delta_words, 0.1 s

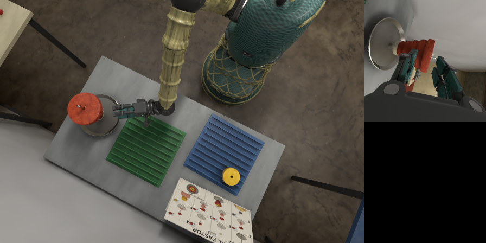R -312 1013 178, -99 15 -9, -15 -99 5, 46. Base. Camera 1229, -1 99 13, 100 1 0

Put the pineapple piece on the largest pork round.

R right 52 down 13 near 26 tipnear 4 ccw 5 tipright 7 B500500500
